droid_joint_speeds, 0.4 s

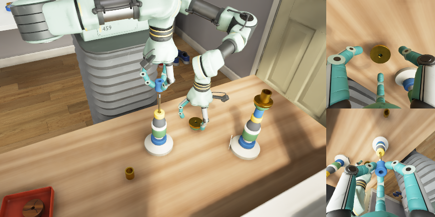R joints 105 12 -89 91 -114 116 32, 474 2 293, 0 0 -100, -99 -15 0, 22, tips 0 -18 146, 17 10 146, -16 10 146. L joints 77 39 -92 108 -134 100 31, 461 173 61, 0 0 -100, 99 -14 0, 93, tips 0 55 147, 47 -27 147, -47 -27 147. Torso joints 366. Camera 991 -264 724, -65 35 -68, 46 89 2

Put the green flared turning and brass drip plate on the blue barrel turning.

[-0.07, 0.01, -0.02, 0.04, -0.04, -0.05, 0.04, 0.95, 0.000, 0.000, 0.000, 0.000, 0.000, 0.000, 0.000, 0.000, 0.000, -0.15, -0.03, -0.04, -0.09, -0.11, -0.14, 0.03, 0.61, 0.000, -0.042, 0.000, -0.035, 0.020, 0.000, 0.035, 0.020, 0.000, 0.000]
